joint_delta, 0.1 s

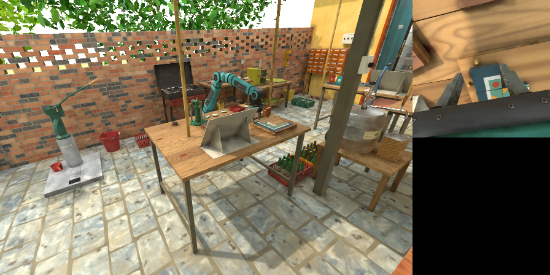R joints 96 28 75 0 77 -1, -34 -861 60, 0 -1 -100, 100 -10 0, 68. Base. Camera -1317 -1858 697, 52 72 -45, 79 -61 -5

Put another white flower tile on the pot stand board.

R520442579500480450500 B500500500
